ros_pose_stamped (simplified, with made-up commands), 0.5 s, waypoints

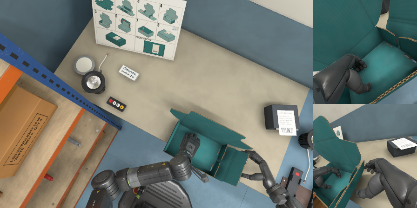R 501 -146 852, -12 80 -59, 99 14 0, 71, tips 15 5 124, 21 91 126, 4 89 125, -13 90 121, -27 91 109. L 463 67 777, 1 -1 -100, -100 8 -1, 50, tips 14 -13 124, 21 -78 125, 4 -78 125, -12 -79 122, -27 -81 109. Base. Camera 367 205 1762, 20 10 -97, 48 -88 1
right_pose: {position: {x: 0.5006, y: -0.1459, z: 0.8516}, orientation: {x: -0.583, y: -0.674, z: -0.296, w: 0.343}}
right_gripper: {position: 0.0706}
right_thumb: {thumb_x: 0.0148, thumb_y: 0.0047, thumb_z: 0.1245}
right_index: {index_x: 0.0213, index_y: 0.0914, index_z: 0.1255}
right_middle: {middle_x: 0.0039, middle_y: 0.0892, middle_z: 0.1252}
right_ring: {ring_x: -0.0130, ring_y: 0.0896, ring_z: 0.1215}
right_little: {little_x: -0.0271, little_y: 0.0906, little_z: 0.1087}
left_pose: {position: {x: 0.4634, y: 0.0671, z: 0.7770}, orientation: {x: -0.678, y: 0.735, z: -0.004, w: 0.001}}
left_gripper: {position: 0.0498}
left_thumb: {thumb_x: 0.0136, thumb_y: -0.0132, thumb_z: 0.1238}
left_index: {index_x: 0.0210, index_y: -0.0778, index_z: 0.1250}
left_middle: {middle_x: 0.0037, middle_y: -0.0781, middle_z: 0.1249}
left_ring: {ring_x: -0.0125, ring_y: -0.0788, ring_z: 0.1217}
left_little: {little_x: -0.0274, little_y: -0.0809, little_z: 0.1093}
base: {forward: 0.0000, left: 0.0000, turn_left: 0.000}

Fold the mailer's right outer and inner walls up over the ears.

right_pose: {position: {x: 0.5355, y: -0.1410, z: 0.8536}, orientation: {x: -0.619, y: -0.602, z: -0.266, w: 0.428}}
right_gripper: {position: 0.0721}
right_thumb: {thumb_x: 0.0157, thumb_y: 0.0036, thumb_z: 0.1243}
right_index: {index_x: 0.0207, index_y: 0.0902, index_z: 0.1257}
right_middle: {middle_x: 0.0039, middle_y: 0.0900, middle_z: 0.1252}
right_ring: {ring_x: -0.0129, ring_y: 0.0911, ring_z: 0.1215}
right_little: {little_x: -0.0275, little_y: 0.0922, little_z: 0.1082}
left_pose: {position: {x: 0.4605, y: 0.0708, z: 0.7659}, orientation: {x: -0.679, y: 0.734, z: 0.001, w: 0.003}}
left_gripper: {position: 0.0322}
left_thumb: {thumb_x: 0.0154, thumb_y: -0.0236, thumb_z: 0.1238}
left_index: {index_x: 0.0210, index_y: -0.0727, index_z: 0.1250}
left_middle: {middle_x: 0.0037, middle_y: -0.0760, middle_z: 0.1249}
left_ring: {ring_x: -0.0125, ring_y: -0.0786, ring_z: 0.1216}
